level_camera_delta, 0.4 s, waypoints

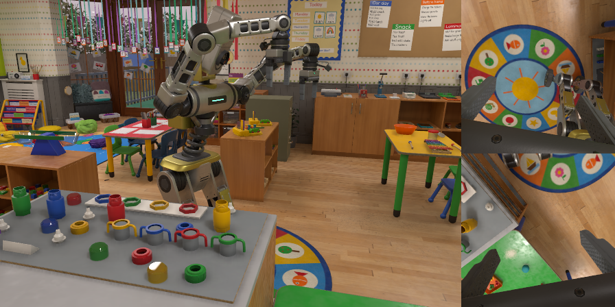R 177 112 1376, 0 100 0, 63 0 78, 110. L 363 201 1712, 0 100 0, -63 0 -78, 110. Base. Camera 571, 0 27 96, 100 0 0

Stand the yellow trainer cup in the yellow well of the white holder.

R499499500500500500500 L499500501500500500500 B531500500
